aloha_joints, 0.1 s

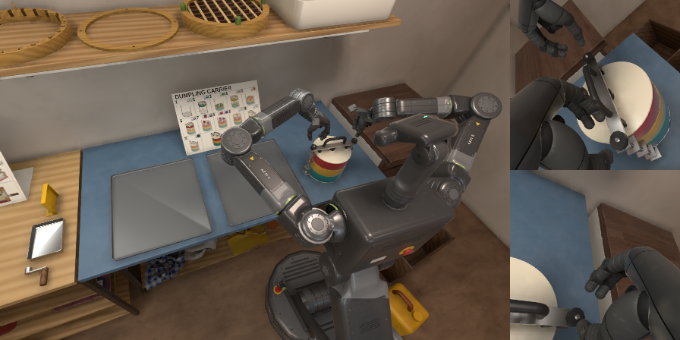R joints 131 48 -111 126 79 -89 100, 426 -206 245, 0 0 -100, 90 -43 0, 32, tips 15 23 124, 24 70 126, 6 70 125, -10 40 66, -21 39 60. L joints 108 29 -90 96 119 -62 -26, 432 -11 247, 0 0 -100, 0 100 0, 32, tips 15 -23 124, 24 -71 126, 6 -70 125, -10 -40 66, -22 -40 59. Torso joints 272. Base. Camera -223 500 985, 58 -22 -78, -30 -95 5
[1.882, 0.506, -1.563, 1.671, 2.069, -1.083, -0.446, 0.33, 0.015, -0.023, 0.124, 0.024, -0.071, 0.126, 0.006, -0.070, 0.125, -0.010, -0.040, 0.066, -0.022, -0.040, 0.059, 2.292, 0.840, -1.930, 2.200, 1.372, -1.551, 1.743, 0.34, 0.015, 0.023, 0.124, 0.024, 0.070, 0.126, 0.006, 0.070, 0.125, -0.010, 0.040, 0.066, -0.021, 0.039, 0.060, 0.272, 0.000, 0.000, 0.000]

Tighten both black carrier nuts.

[1.896, 0.501, -1.579, 1.662, 2.086, -1.078, -0.455, 0.34, 0.015, -0.023, 0.124, 0.024, -0.071, 0.126, 0.006, -0.070, 0.125, -0.010, -0.041, 0.066, -0.022, -0.040, 0.059, 2.293, 0.837, -1.927, 2.192, 1.378, -1.552, 1.735, 0.34, 0.015, 0.022, 0.124, 0.024, 0.071, 0.126, 0.006, 0.070, 0.125, -0.010, 0.040, 0.066, -0.022, 0.039, 0.059, 0.273, 0.000, 0.000, 0.000]
